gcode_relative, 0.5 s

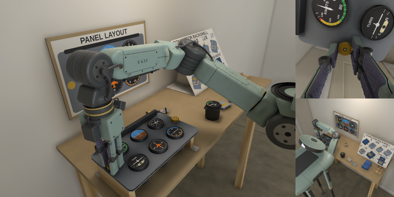R 522 430 100, 0 0 -100, -96 -29 0, 24. Base. Camera 179 615 459, 64 -62 -45, -72 -69 -7

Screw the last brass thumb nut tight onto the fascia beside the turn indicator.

G91 G1 X0.4 Y0.0 Z0.0 A0.0 B0.0 C10.4 S39.0
